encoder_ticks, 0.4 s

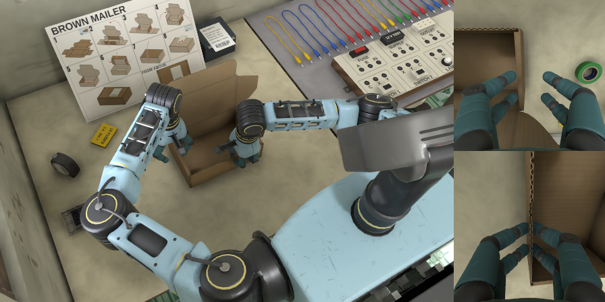R joints 53 18 -74 94 50 -93 70, 445 -20 61, 10 0 -100, 100 -1 10, 0, tips 18 -6 130, 19 7 131, -19 7 131, -19 -6 130. L joints 69 32 -76 82 72 -90 -44, 527 151 108, -1 0 -100, 4 100 0, 35, tips 18 26 131, 19 -26 132, -19 -26 131, -19 26 131. Torso joints 757. Base. Camera -45 335 1098, 43 -27 -86, -48 -88 3
2653,2258,1212,3122,2618,991,2840,0,18,-6,130,19,7,131,-19,7,131,-19,-6,130,2829,2410,1181,2978,2869,1024,1544,35,18,26,131,19,-26,132,-19,-26,131,-19,26,131,757,0,0,2048

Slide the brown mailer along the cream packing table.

2686,2255,1236,3008,2640,1029,2722,0,18,10,122,19,-17,117,-19,-17,116,-19,17,117,2859,2293,1186,2782,2858,1041,1491,35,18,26,131,19,-26,131,-19,-26,131,-19,26,131,757,0,0,2048
